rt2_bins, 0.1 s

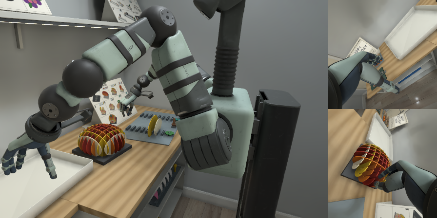R 539 -369 182, 14 -8 -99, 58 82 1, 5, tips 12 27 104, 13 52 105, 6 37 62, -8 34 55. L 440 350 298, 0 0 -100, -100 0 0, 81, tips 13 10 103, 18 -89 104, 3 -89 105, -11 -90 102. Base. Camera 49 712 607, 24 -92 -31, -96 -27 4

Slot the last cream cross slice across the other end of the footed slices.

0 118 113 128 128 128 115 240 128 128 128 128 128 128 128 128 128 128 128 128 128 128 128 128 128 128 0 128 128 128 128 128 128 128 128 128 128 128 128 128 128 128
